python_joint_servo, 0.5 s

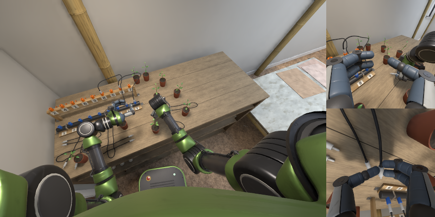R joints -26 10 93 -24 -82 -109, 531 -18 903, -1 25 -97, -73 66 17, 4, tips 0 -10 126, 12 11 130, -12 11 131. L joints 18 -14 122 82 -91 25, 507 137 1122, 85 -49 -17, -50 -87 0, 27, tips 0 23 130, 12 -21 130, -12 -21 131. Torso joints 718. Base. Camera 99 -8 1708, 51 -7 -86, -13 -99 0
right.servo_j([-0.450, 0.167, 1.618, -0.427, -1.437, -1.899])
right.gripper.move(0.004)
right.move_thumb(0.000, -0.010, 0.126)
right.move_index(0.012, 0.011, 0.130)
right.move_middle(-0.012, 0.011, 0.131)
left.servo_j([0.310, -0.240, 2.138, 1.438, -1.581, 0.439])
left.gripper.move(0.027)
left.move_thumb(0.000, 0.023, 0.130)
left.move_index(0.012, -0.021, 0.130)
left.move_middle(-0.012, -0.021, 0.131)
torso.move(0.718)
base.move(0.000, 0.000, 0.000)

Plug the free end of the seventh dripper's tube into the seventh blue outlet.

right.servo_j([-0.242, 0.144, 1.841, -0.080, -1.682, -1.592])
right.gripper.move(0.000)
right.move_thumb(0.000, -0.003, 0.123)
right.move_index(0.012, 0.004, 0.126)
right.move_middle(-0.012, 0.002, 0.126)
left.servo_j([0.288, -0.260, 2.129, 1.434, -1.564, 0.413])
left.move_middle(-0.012, -0.022, 0.131)
